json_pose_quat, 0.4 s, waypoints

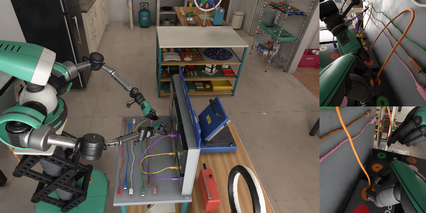R 680 70 848, 83 2 -55, -2 100 0, 1, tips 17 37 124, 16 59 126, 7 45 62, -10 43 56, -22 42 51. L 618 206 866, 77 1 -64, -1 100 -1, 2, tips 15 -34 124, 16 -58 126, 7 -45 63, -10 -43 56, -22 -42 51. Base. Camera 568 -888 1840, 5 78 -62, 100 -5 2
{"right": {"position": [0.680, 0.070, 0.848], "rotation": [0.472, -0.008, 0.881, 0.007], "gripper": 0.001, "thumb": [0.017, 0.037, 0.124], "index": [0.016, 0.059, 0.126], "middle": [0.007, 0.045, 0.062], "ring": [-0.010, 0.043, 0.056], "little": [-0.022, 0.042, 0.051]}, "left": {"position": [0.618, 0.206, 0.866], "rotation": [0.426, -0.008, 0.905, 0.000], "gripper": 0.002, "thumb": [0.015, -0.034, 0.124], "index": [0.016, -0.058, 0.126], "middle": [0.007, -0.045, 0.063], "ring": [-0.010, -0.043, 0.056], "little": [-0.022, -0.042, 0.051]}, "base": [0.000, 0.000, 0.000]}

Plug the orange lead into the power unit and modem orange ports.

{"right": {"position": [0.684, 0.067, 0.847], "rotation": [0.500, -0.004, 0.866, 0.004], "gripper": 0.000, "thumb": [0.017, 0.053, 0.118], "index": [0.019, 0.042, 0.119], "ring": [-0.011, 0.042, 0.057], "little": [-0.021, 0.042, 0.051]}, "left": {"gripper": 0.000, "thumb": [0.016, -0.044, 0.121], "index": [0.018, -0.048, 0.123], "middle": [0.007, -0.045, 0.062], "ring": [-0.011, -0.042, 0.056]}}
